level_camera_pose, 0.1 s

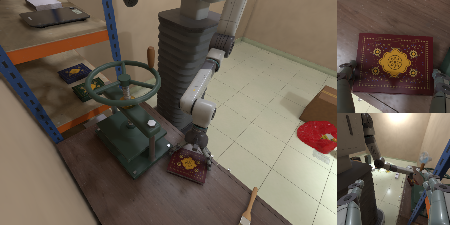R -202 163 875, 84 23 -49, -47 -13 -87, 126, tips 0 -75 146, 12 74 147, -12 74 147. L 134 637 339, -12 93 -35, -94 1 33, 126, tips 0 86 138, 12 -83 141, -12 -84 140. Camera 659, 5 72 69, 100 -7 0
R450541469584523451453487413126t500500500i500500500m500500500 L533659335488593465406501533126t500500500i500500500m500500500

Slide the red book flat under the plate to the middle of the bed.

L534660335488593465405500532126t500501499i500499499m500499499
